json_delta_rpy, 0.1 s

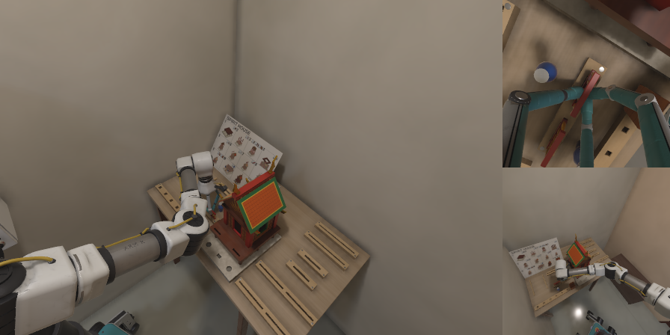R 660 -169 53, -4 -8 -100, -93 37 0, 0, tips 0 -10 200, 5 4 199, -3 3 200. Base. Camera 69 -596 1037, 67 27 -69, 44 -90 7

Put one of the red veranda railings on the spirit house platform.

{"arm": {"position": {"x": -0.3, "y": 0.4, "z": 9.4}}}
